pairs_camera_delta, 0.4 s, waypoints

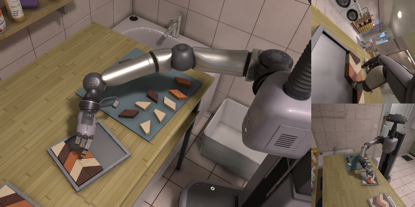R -222 137 885, -34 82 46, 14 53 -84, 30, tips 12 10 104, 12 68 106, 6 37 58, -9 34 52. Base. Camera 1618, 8 -66 -75

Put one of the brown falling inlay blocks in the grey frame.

position x=+105 y=-105 z=+77 rotation rx=+4.5 ry=+27.6 rz=+3.6 grip=+1 thumb thumb_x=+0 thumb_y=+0 thumb_z=+0 index index_x=+0 index_y=+0 index_z=+0 middle middle_x=+0 middle_y=+0 middle_z=+5 ring ring_x=+0 ring_y=+0 ring_z=+4
